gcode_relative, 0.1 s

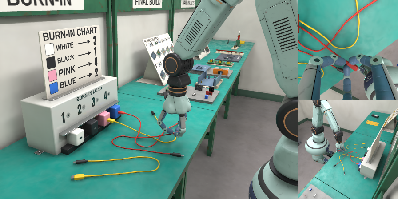R 265 -191 824, -3 1 -100, -99 15 3, 11, tips 0 -16 132, 12 3 134, -12 3 134. Base. Camera 351 603 1254, 1 -93 -36, -100 -2 3

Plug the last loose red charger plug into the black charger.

G91 G1 X4.9 Y0.3 Z3.9 A0.0 B-0.4 C4.5 S0.0
